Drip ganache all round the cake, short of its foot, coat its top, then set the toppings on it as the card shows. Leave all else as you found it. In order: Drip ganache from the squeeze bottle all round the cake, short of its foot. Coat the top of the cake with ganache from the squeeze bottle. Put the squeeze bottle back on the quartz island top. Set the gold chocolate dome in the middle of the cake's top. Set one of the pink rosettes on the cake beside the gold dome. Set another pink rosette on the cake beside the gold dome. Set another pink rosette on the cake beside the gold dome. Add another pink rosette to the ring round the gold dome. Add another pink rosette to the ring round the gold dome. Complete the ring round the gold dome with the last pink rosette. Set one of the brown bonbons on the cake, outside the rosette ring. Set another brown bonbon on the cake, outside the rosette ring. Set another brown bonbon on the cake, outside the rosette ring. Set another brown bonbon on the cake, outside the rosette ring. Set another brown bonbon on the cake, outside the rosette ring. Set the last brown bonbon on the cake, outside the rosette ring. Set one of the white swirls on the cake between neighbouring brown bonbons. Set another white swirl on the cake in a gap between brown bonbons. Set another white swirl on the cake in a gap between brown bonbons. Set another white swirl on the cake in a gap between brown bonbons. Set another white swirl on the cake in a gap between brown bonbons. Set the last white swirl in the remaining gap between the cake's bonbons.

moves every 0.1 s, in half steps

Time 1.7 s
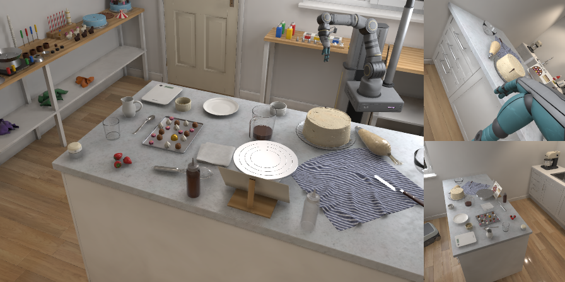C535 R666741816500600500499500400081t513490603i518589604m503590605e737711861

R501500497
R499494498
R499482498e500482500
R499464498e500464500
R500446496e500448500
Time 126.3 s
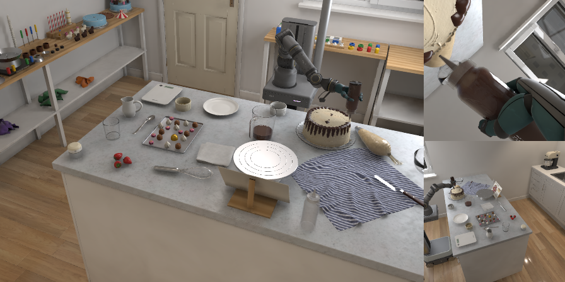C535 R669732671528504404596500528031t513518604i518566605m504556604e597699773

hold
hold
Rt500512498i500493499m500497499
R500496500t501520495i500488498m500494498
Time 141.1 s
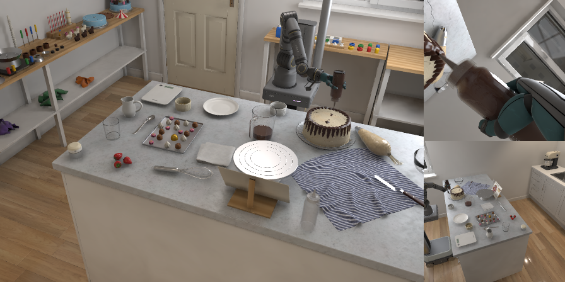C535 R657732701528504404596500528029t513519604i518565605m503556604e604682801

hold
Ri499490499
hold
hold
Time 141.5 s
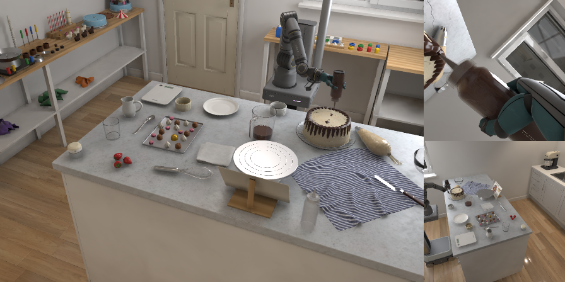C535 R657732701528504404596500528027t513520603i517564604m503555604e604682801

hold
Rt500513497i500493499m500497499
R496496502t500510499i500495500m500498500
R482496508t499508499i500496500m500499500
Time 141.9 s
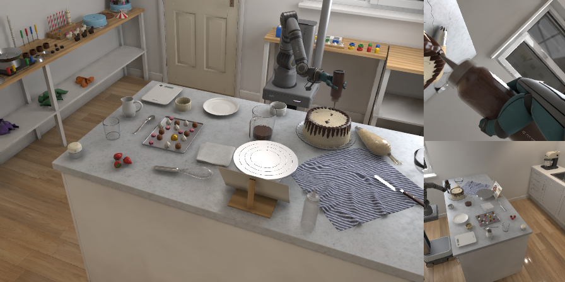C535 R657732701528504404596500528028t513519604i517564604m503556604e604682801

R467498515t499507499i500497500
R467498515t499507499i500497500m501499500
R476498511
Rt500506499i500497500
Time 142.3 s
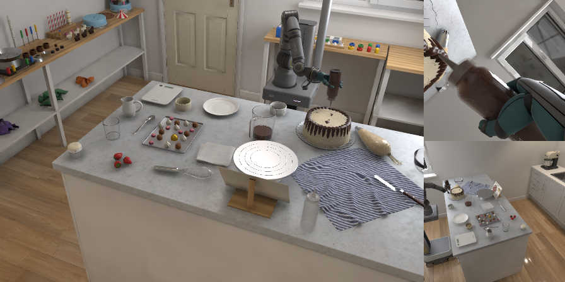C535 R653732703528504404596500528030t512518604i518565604m504556605e606682803

Rm500499499
Ri499497500
Rt500506500
Rt500508499i499496500
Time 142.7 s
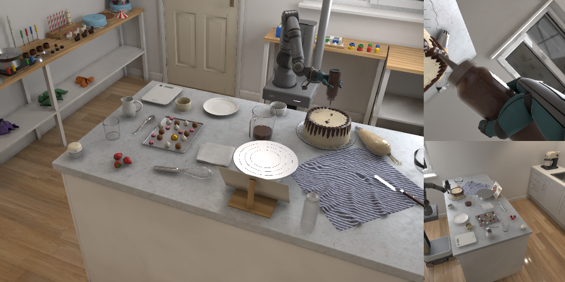C535 R653732703528504404596500528031t513517604i517566605m504556604e606681804

Rt501515497i500492499m500497499
R497498499t501519496i500489499m500496499
Rm500495499
hold
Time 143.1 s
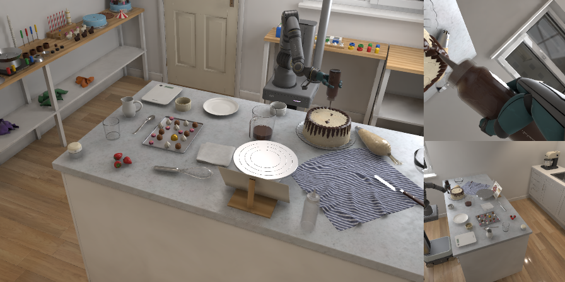C535 R653732703528504404596500528027t513520603i518564604m504556604e606681804

hold
hold
hold
hold
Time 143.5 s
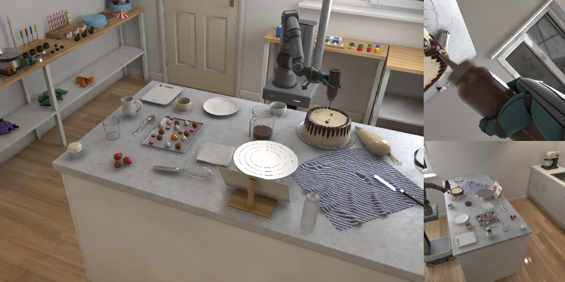C535 R653732703528504404596500528027t513520603i518564604m504555604e606681803

hold
Rt500513497i499493499m500497499
R496498500t500510499i499495500m500498500
R480498504t500508499i500496500m500499500
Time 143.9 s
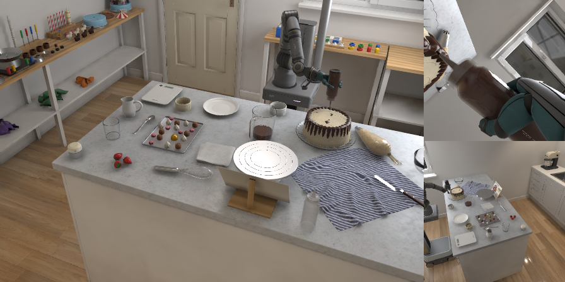C535 R653732703528504404596500528029t513519604i517564604m504556605e606681803

R460498509t500507499i500497500
R444500512t500507499i500497500
R439500512m500499499
R453500508t500506499i500497500
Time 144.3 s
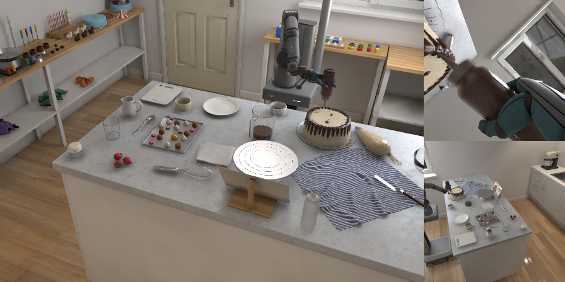C535 R645732705528504404596500529030t513518604i518565605m504556605e607681805

hold
Rm500499500
Rt500506500i499497500
hold
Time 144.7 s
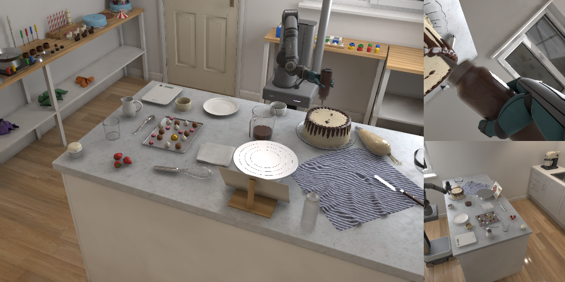C535 R643732705528504404596500528031t513517604i518566605m504556605e607681805

hold
R516496482i500498500
R535494460
R557492437e449520448
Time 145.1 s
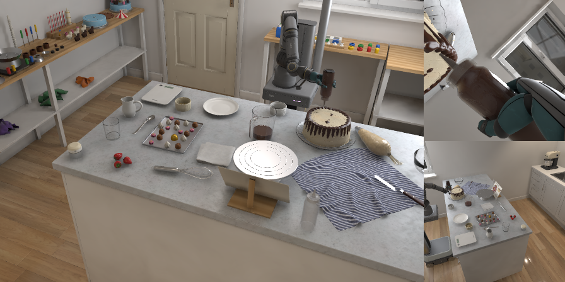C535 R646732702528504404596500529032t513517604i518566605m504557605e605682804

R571492423i500497500
R579494417
R584496412
R584500412
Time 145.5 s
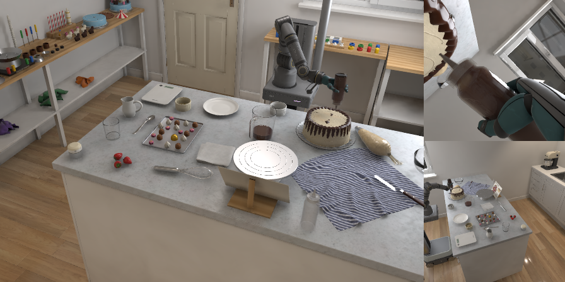C535 R658731688529504404596500529032t513517604i518566605m504557605e597687792

R583502415
R570504427
R557506442
R537504464
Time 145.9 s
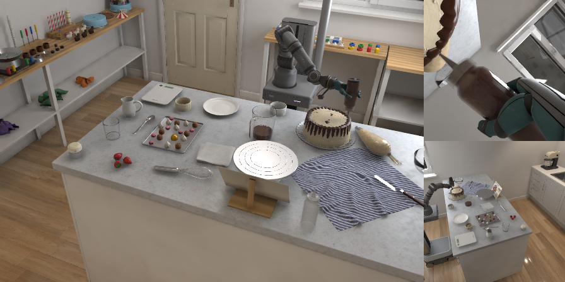C535 R669732677529504404596500529032t513517604i518566605m504557605e596695779

hold
hold
hold
hold
Rt500509499i499495500
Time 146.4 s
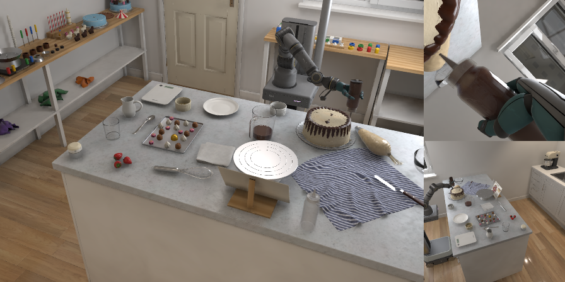C535 R671732676528504404596500528032t513517604i518566605m504557605e597697776

Rt501516496i499491499m500497499
Rt501519496i499488499m500495499
Rt501518496i500489499
Rm500495498
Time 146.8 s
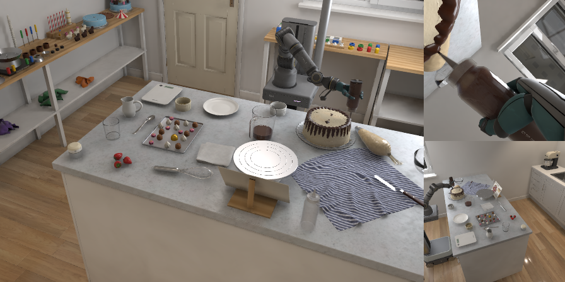C535 R671732676528504404596500528028t513520604i518564604m504556605e597697776

Rt500516496
hold
hold
Rt500512498i499493500m500498500
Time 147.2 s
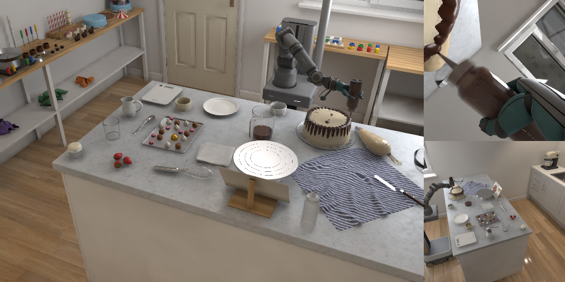C535 R671732676528504404596500528027t513520603i518564604m504555604e597697776

R497496497t500510499i499495500m500499500
R492496482t500508499i500496500
R487496466t500507499i500496500m500499500
R487498466t500507499m500499500
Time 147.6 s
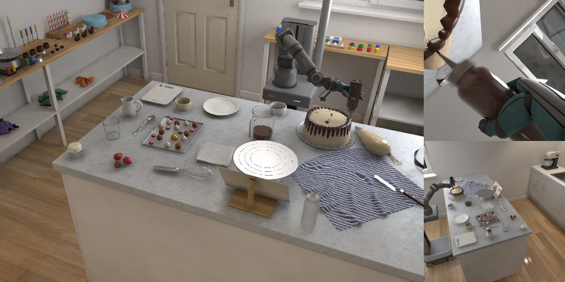C535 R670732673528504404596500529030t513518604i518565605m504556605e597698775

Rt500507499i500497500
Rt500507499m500499500
Rt500506500
hold
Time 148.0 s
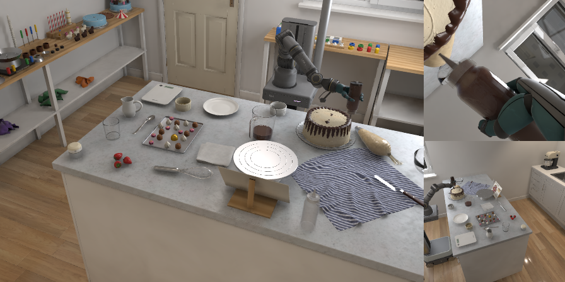C535 R669732671528504404596500528031t513517604i518566605m504557605e597699773

Rm500499500
Rt500510499i499496500
R498496501t501517496i499492499m500497498
Rt501520495i499489499m500495498
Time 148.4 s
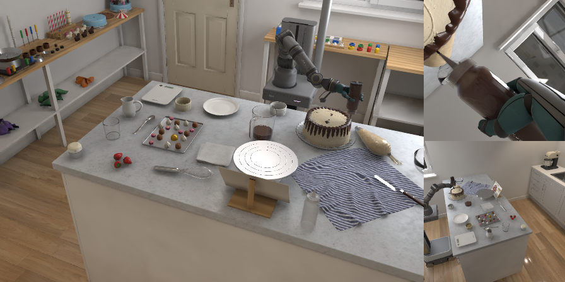C535 R669732671528504404596500528029t513519604i518565604m504556604e597699773

hold
Rt500516496
Ri500490499
hold
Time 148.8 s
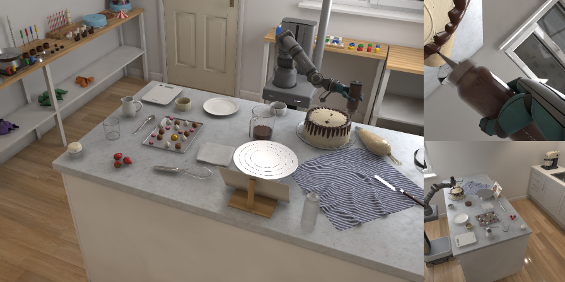C535 R669732671528504404596500528027t513520603i518564604m504556604e597699773

hold
Rt500512498i500493499m500497499
R495496498t500509499i499495500m500498500
R488498483t500508499i499496500
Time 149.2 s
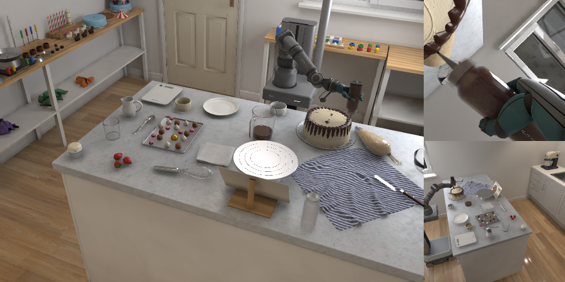C535 R669732670528504404596500528028t513519604i518564604m504556604e597699773

R482498469t500507499i500497500m500499500
R483498471t500507499i500497500
Rt500506499
Rm500499500
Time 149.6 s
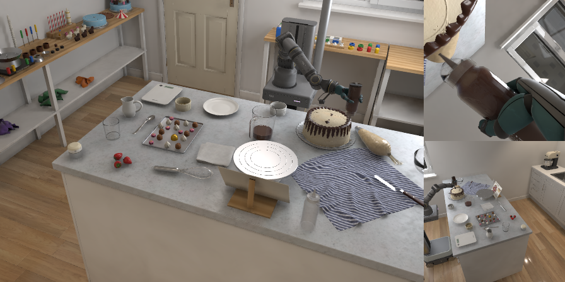C535 R667732666528504404596500528030t513518604i518565604m504556605e597701771

Ri500497501
R498498501t500506500
Ri500497500
Rt500508499i499495499
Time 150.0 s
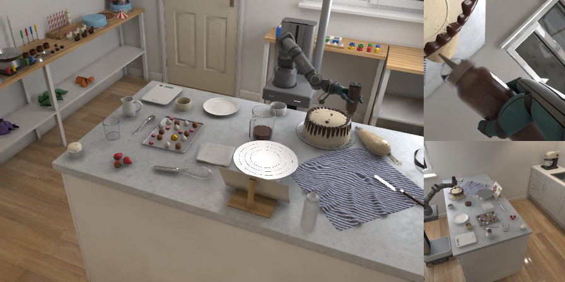C535 R667732666528504404596500528032t513517604i518566605m504556605e597702771

Rt501516497i499490499m500497499
R498496501t501520495i499489498m500496498
Rm500495498
Rt501517496i500490499
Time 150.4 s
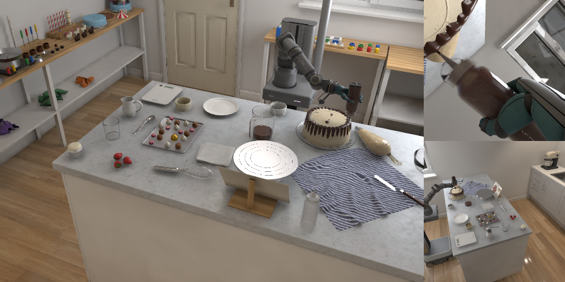C535 R667732666528504404596500528027t513520603i517563604m504555604e597702771

hold
R498498501
hold
hold
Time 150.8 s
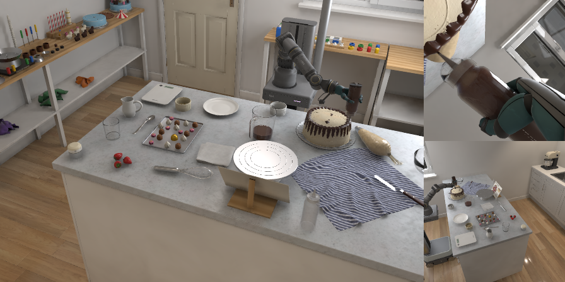C535 R667732666528504404596500528027t513520603i518564604m504555604e597702771

Rt500512498i499493500m500497500
R497498499t500510499i499495500m500498500
R487498486t500508499i499496500m500499500
R477498473t500507499i500496500
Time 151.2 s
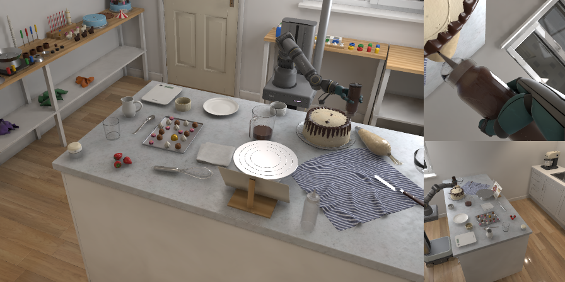C535 R667732665528504404596500528029t513518604i517565605m504556605e597702770

R477498473t500507499i500497500
Rt500507499m500499499
Rt500507499i500497500
Rt500506500
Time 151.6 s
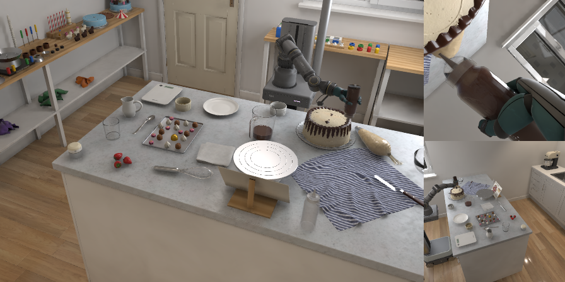C535 R664732662528504404596500528031t513518604i518566605m504556604e597704769

Ri500497500
Rm499500500
Rt500509498i500496500m500499500
Rt501516496i499491499m500497499
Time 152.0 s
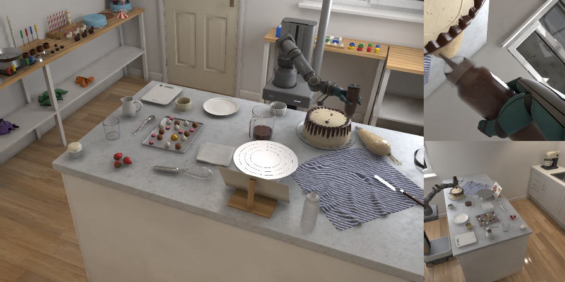C535 R664732662528504404596500528031t513518604i518566605m504557604e597704769

R498496501t501519495i499489499m500495499
hold
Rt500516497i500490499
Rt500515497
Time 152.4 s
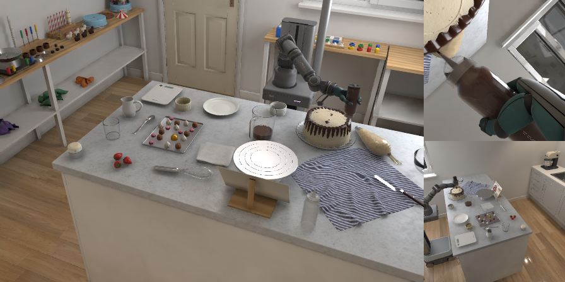C535 R664732662528504404596500528027t513520603i518564604m504555604e597704769

hold
hold
Rt500512498i499493500m500497499
R496498500t500510499i499495500m500498500
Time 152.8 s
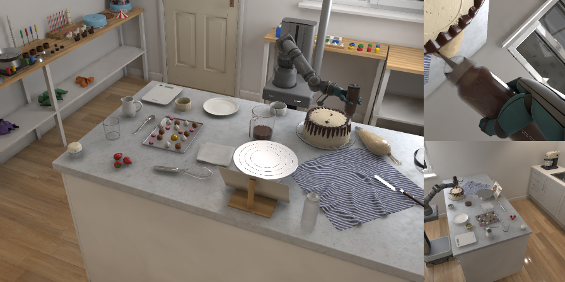C535 R664732662528504404596500528028t513519603i518564604m504555604e597704769

R483498490t500508499i500496500m500499500
R470498481t500507499i500496500
R470498481i500497500
Rt500507499m500499499
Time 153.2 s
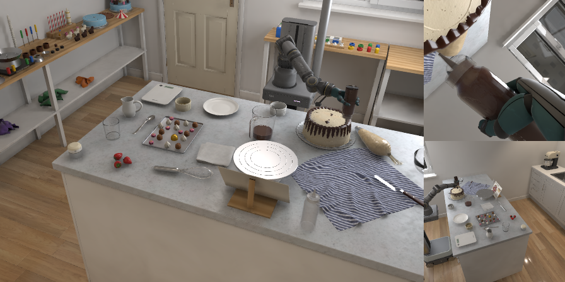C535 R661732659528504404596500528030t513518604i518565605m504556605e597705768

Rt500507499i500497500
Rt500506500i500497500
R496498502
Rm500500501
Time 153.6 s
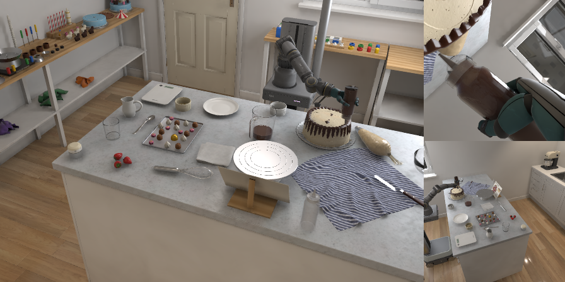C535 R660732659528504404596500528032t513517604i518566605m504556604e597705767

Rt500509498i499496500m500499500
Rt501516496i499492499m500497499
Rt501519495i499489499m500495498
hold
